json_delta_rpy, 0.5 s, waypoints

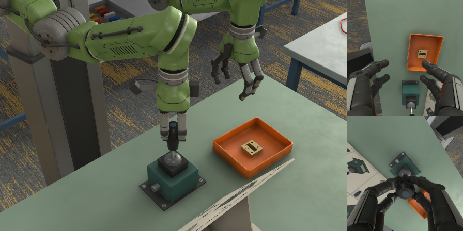R 461 -173 183, 0 0 -100, -58 82 0, 12, tips 19 -14 145, 18 14 145, -18 14 145, -18 -13 145. L 488 66 179, 0 0 -100, 97 -26 0, 70, tips 19 43 146, 18 -43 146, -18 -43 147, -18 42 146. Base. Camera 854 -740 827, -43 62 -65, 82 57 0

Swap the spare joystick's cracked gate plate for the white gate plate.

{"right": {"position": {"x": -0.3, "y": 0.1, "z": -0.7}, "rotation": {"roll": 0.0, "pitch": 0.0, "yaw": -61.4}, "grip": 0.00, "thumb": {"thumb_x": -2.3, "thumb_y": 20.3, "thumb_z": -10.1}, "index": {"index_x": 8.0, "index_y": -28.9, "index_z": -16.0}, "middle": {"middle_x": 8.0, "middle_y": -28.0, "middle_z": -16.0}, "ring": {"ring_x": 8.0, "ring_y": 28.0, "ring_z": -15.0}}, "left": {"position": {"x": -0.3, "y": 0.2, "z": 0.1}, "thumb": {"thumb_x": 0.0, "thumb_y": 0.8, "thumb_z": 0.4}, "index": {"index_x": 0.0, "index_y": 0.1, "index_z": 0.0}, "middle": {"middle_x": 0.0, "middle_y": -1.1, "middle_z": 0.0}, "ring": {"ring_x": 0.0, "ring_y": 0.3, "ring_z": 0.0}}, "base": {"forward": -0.2, "left": 0.1, "turn_left": 0.0}}
